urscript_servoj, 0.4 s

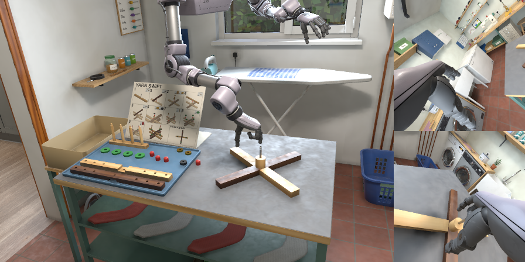R joints 3 9 84 40 -64 -58, 452 -257 121, 1 -1 -100, 66 75 0, 54, tips 15 -2 124, 25 92 126, 5 43 74, -11 40 66, -27 37 59. L joints -32 61 139 13 -36 28, 419 318 436, 42 2 -91, -80 47 -36, 96, tips 15 12 123, 26 -105 124, 5 -106 125, -16 -106 122, -40 -102 103. Torso joints 730. Base. Camera 1113 -1188 691, -65 64 -41, 72 69 -7
servoj([0.0557, 0.1649, 1.4581, 0.6922, -1.1181, -1.0149]) # right
rq_move(111) # right
set_thumb([0.015, -0.002, 0.124]) # right
set_index([0.025, 0.092, 0.126]) # right
set_middle([0.005, 0.043, 0.074]) # right
set_ring([-0.011, 0.040, 0.066]) # right
set_little([-0.027, 0.037, 0.059]) # right
servoj([-0.5554, 1.0641, 2.4205, 0.2215, -0.6212, 0.4804]) # left
rq_move(0) # left
set_thumb([0.015, 0.012, 0.123]) # left
set_index([0.026, -0.105, 0.124]) # left
set_middle([0.005, -0.106, 0.125]) # left
set_ring([-0.016, -0.106, 0.122]) # left
set_little([-0.040, -0.102, 0.103]) # left
set_torso([0.730])
set_base([0.000, 0.000, 0.0000])

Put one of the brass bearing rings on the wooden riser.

servoj([-0.2460, 0.2699, 1.7241, 0.7576, -1.0211, -0.9054]) # right
rq_move(170) # right
set_thumb([0.015, 0.016, 0.109]) # right
set_index([0.023, 0.079, 0.112]) # right
set_middle([0.005, 0.044, 0.075]) # right
set_ring([-0.011, 0.040, 0.065]) # right
set_little([-0.027, 0.037, 0.060]) # right
servoj([-0.5569, 1.0659, 2.4199, 0.2170, -0.6198, 0.4846]) # left
set_base([0.000, 0.000, 0.0001])
